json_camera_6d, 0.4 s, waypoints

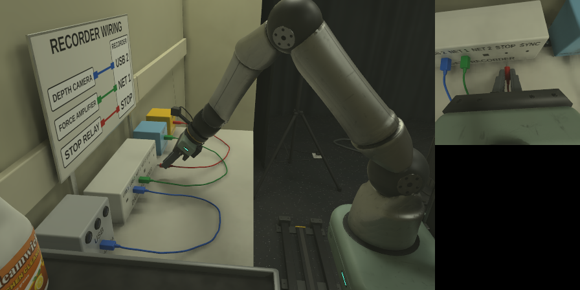R -153 54 990, -68 63 38, 10 -43 90, 11. Base. Camera 537, 2 -90 -44
{"arm": {"position": [-0.153, 0.054, 0.990], "rotation": [-0.728, -0.646, -0.230, 0.100, -0.432, 0.896], "gripper": 0.011}, "base": [0.000, 0.000, 0.000]}

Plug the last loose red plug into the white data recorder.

{"arm": {"position": [-0.169, 0.047, 0.990], "rotation": [-0.722, -0.651, -0.233, 0.100, -0.431, 0.897], "gripper": 0.000}, "base": [0.000, 0.000, 0.000]}
